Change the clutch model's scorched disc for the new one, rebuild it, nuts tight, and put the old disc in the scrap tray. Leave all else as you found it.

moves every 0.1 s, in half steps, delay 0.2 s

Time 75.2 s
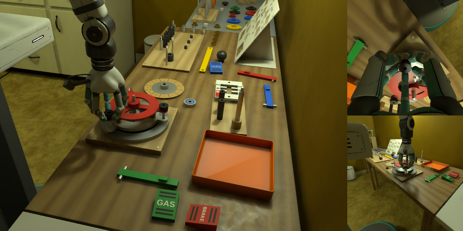C534 R454626438500600500564500577037t500474647i525492646m515522647r484521647l475492646e411471442

R498498500502604500500
R498498498500604500500
R498498498500602500500
R498498498500602500500
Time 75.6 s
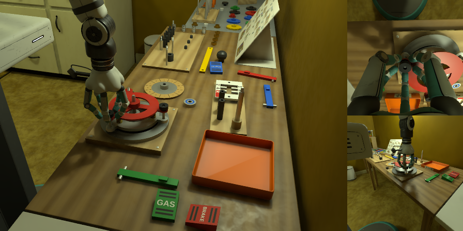C534 R454626438500600500598500518037t500474647i525492646m515522647r484521647l475492647e411471442

R496498498500604500500
R496498498500604500500
R498498498500604500500
R498498498500604498500
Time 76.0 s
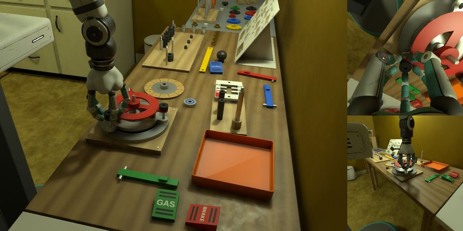C534 R454626438500600500582500443037t500474647i525492646m515522647r484521647l475492647e411471442

R498498498500604498500
R498498500500604500500
R498498500502604500500
R498498498500604500500
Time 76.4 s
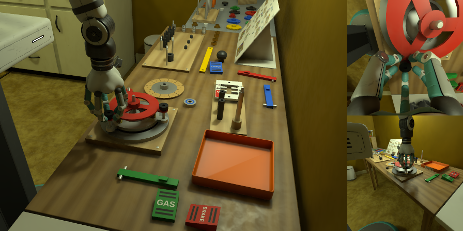C534 R454626438500600500506500400037t500474647i525492646m515522647r484521647l475492647e411471442

R496498498500604500500
R496500498500602500500
R498498498500602498500
R498498498500604498500
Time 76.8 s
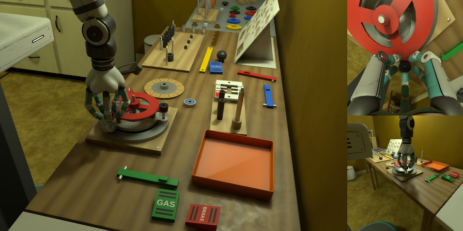C534 R454626438500600500441500419037t500474647i525492646m515522647r484521647l475492647e411471442

R498498500500604500500
R498498500500576500500
R498498498500534500500
hold
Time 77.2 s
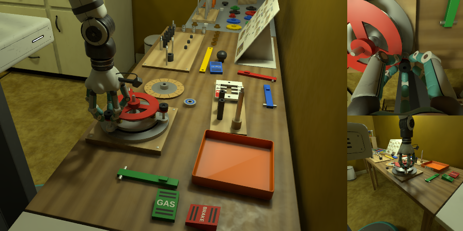C534 R454626438500600500402500483037t500474647i525492646m515522647r484521647l475492647e411471442

hold
Rt500501500m500499500r501499500l501500500
R498498500500498500500t500504500i497501501m497496500r503497500l505502500
Rt500506500i496501501m497495500r503496500l506502500
R496498498500494500500t500506500i495501500m497495500r503495500l506502500
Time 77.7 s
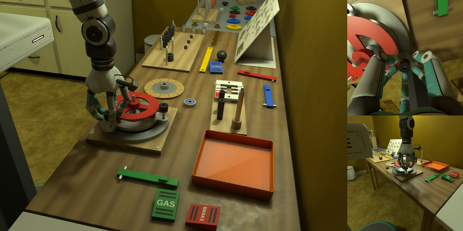C534 R454626438500600500400500490036t500474647i525492646m515521647r485521647l475492647e411471442

R496498498500486500500t500505500i494502500m497496500r503496500l505502500
R498500498500452500500t500503498i496501498m497497498r503497498l504501498
R496500498500414500500t500507495i492503495m494492494r506493494l509503494
R496498498500398500500t500510494i487504492m492488491r509488491l514505491
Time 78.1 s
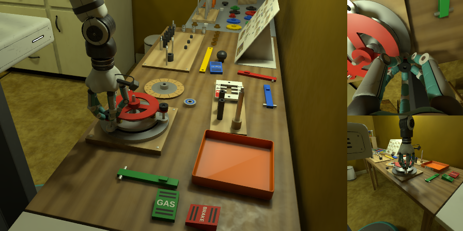C534 R454626438500600500402500480026t500479648i520493647m512517648r487517648l480494648e411471442

R498498498502396500500t500511494r509488492l514505492
R498496498502396500500m493489493
R496496498500398500500t500510495
R496496498500396498500
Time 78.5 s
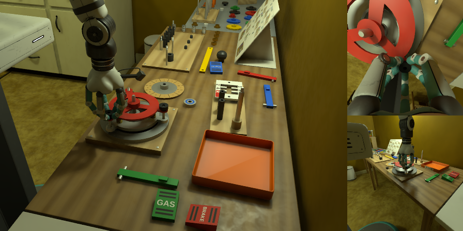C534 R454626438500600500443500418024t500480646i519493645m511516646r488516646l482494646e411471442

R496496498500396500500
R498496498500396500500
R498496498500396500500
R496496498500396500500
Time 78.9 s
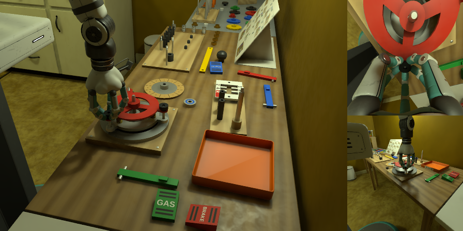C534 R454626438500600500518500402024t500480646i519493646m512515646r488516646l482494646e411471442

R496496498500396500500
R496496498500396500500
R496496498500396500500
R496496498500396500500
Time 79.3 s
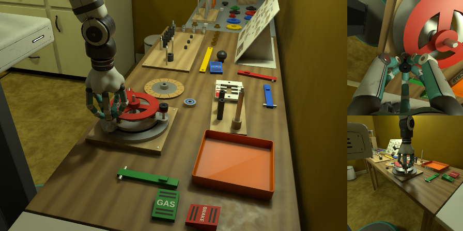C534 R454626438500600500588500453024t500480646i519493646m512516646r488516646l482494646e411471442

R496496498500396500500
R496496498500396500500
R496496498500396500500
R496496498500396500500
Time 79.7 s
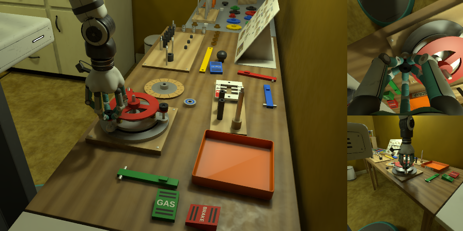C534 R454626438500600500595500530024t500480646i519494646m512516646r488517646l482494646e411471442

R496496498500396500500
R496496498500396500500
R496496498500396500500
R496496498500396500500
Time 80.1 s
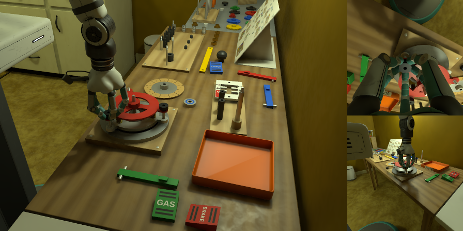C534 R454626438500600500546500589024t500480646i519494645m511516646r488517646l482494646e411471442

R496496498500396500500
R496496498500396500500
R496496498500396500500
R496496498500396500500i489505494r508487492l514503492
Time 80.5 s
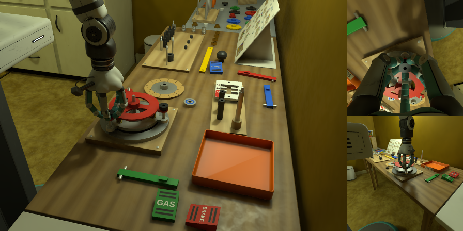C534 R454626438500600500478500598024t500480646i519494645m511516646r488517646l481494646e411471442

R496496498500396500500
R498496498500396498500
R498496498500424498500
R498496498500466500500
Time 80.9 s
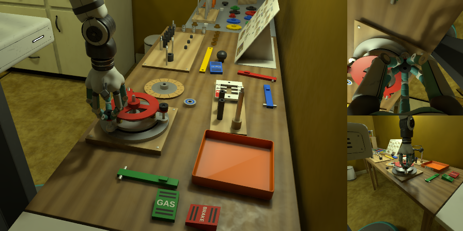C534 R454626438500600500415500553024t500480646i519494645m511516646r487516646l482493646e411471442

hold
Rt500509496i492503496m495491496r507490494l512504494
Rt500507497i494502497m497493497r506492495l510503495
hold
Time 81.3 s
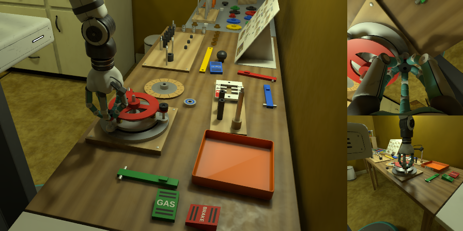C534 R454626438500600500405500530024t500480646i519494646m511516646r487516646l481494646e411471442

hold
R496496498
hold
Rt500508496i493503497m496492496r506491495l511504495
Rt500509496i491503496m495491495r507490494l512504494
Rt500511495i490504495m494489494r508489493l514505493
Rt500508496i492503496m496492496r506491495l510504495
Rt500502499i498501499m499498499r502497499l503501499
R498496498500502500500t500499500i501500500m500501500r500501500l500499500
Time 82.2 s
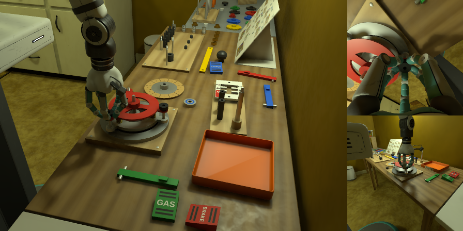C534 R454626438500600500405500530024t500480646i519493646m511516646r488516646l481494647e411471442

R498496498500506500500t500499500m501501500r500501500l499500500
R498496498500516500500t500499500i501500500r500501500
R498498498500552500500i501500499m501501499r499500499l499500499
R498498498500588500500t500497500i504499500m502503500r498502499l497499499
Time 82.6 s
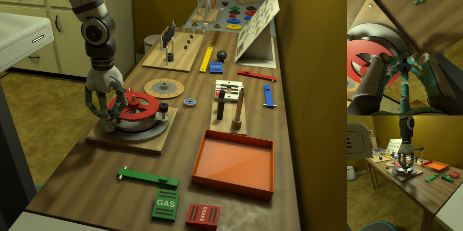C534 R454626438500600500407500536028t500478647i520493646m512517646r487518647l479493647e410471442

R498498498500602500500i503499500l497498499
R498498498500604500500
R498500498500604500500m501502500
R498500500500604500500i501500500
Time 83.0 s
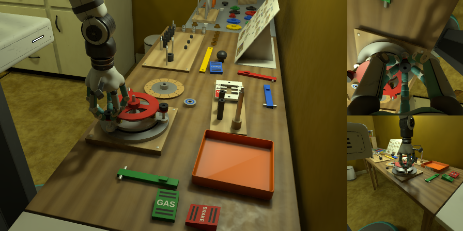C534 R454626438500600500463500593034t500475647i523492646m514520646r485520646l476492646e410471442

R496498500500604500500t500499500r500501501
R496498498500602500500
R498498498500602500500
R498498498500604500500
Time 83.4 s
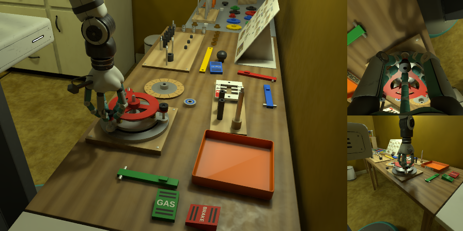C534 R454626438500600500540500592036t500474647i524492646m515521646r485521647l476492646e410471442

R498498498500604500500
R498498498500604500500
R498498498500604500500
R498498500500604500500
